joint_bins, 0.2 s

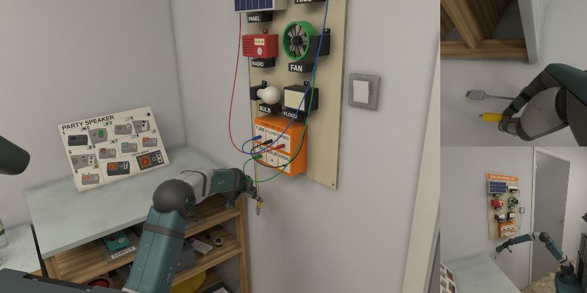R joints 9 34 80 12 -54, 779 -127 783, 37 -55 -75, 85 53 3, 0, tips 15 37 125, 17 55 126, 6 44 67. Torso joints 309. Base. Camera -366 -377 1454, 88 30 -36, 30 -95 -7

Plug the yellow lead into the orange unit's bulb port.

129 110 165 83 119 0 128 128 128 128 128 128 128 128 128 128 128 128 128
